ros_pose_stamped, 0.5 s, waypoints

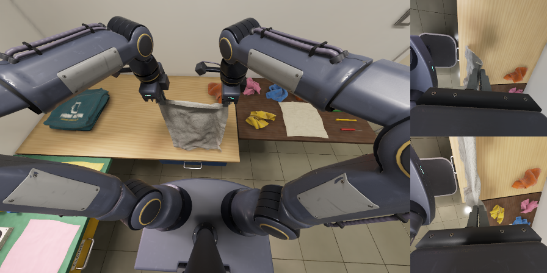R 398 -53 1168, 17 0 -99, 99 1 17, 3. L 396 179 1168, 17 0 -99, 99 1 17, 6. Base. Head 3 60. Camera 38 4 1544, 49 3 -87, 5 -100 0
right_pose: {position: {x: 0.3981, y: -0.0526, z: 1.1678}, orientation: {x: 0.701, y: 0.708, z: 0.061, w: 0.060}}
right_gripper: {position: 0.0031}
left_pose: {position: {x: 0.3961, y: 0.1787, z: 1.1675}, orientation: {x: 0.703, y: 0.706, z: 0.059, w: 0.061}}
left_gripper: {position: 0.0061}
base: {forward: 0.0000, left: 0.0000, turn_left: 0.000}
head: {pan: 0.051, tilt: 1.052}

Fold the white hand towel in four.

right_pose: {position: {x: 0.3722, y: -0.0480, z: 1.1424}, orientation: {x: 0.702, y: 0.709, z: 0.051, w: 0.050}}
right_gripper: {position: 0.0015}
left_pose: {position: {x: 0.3706, y: 0.1855, z: 1.1422}, orientation: {x: 0.704, y: 0.707, z: 0.052, w: 0.048}}
left_gripper: {position: 0.0073}
base: {forward: 0.0000, left: -0.0001, turn_left: 0.000}
head: {pan: 0.054, tilt: 1.052}
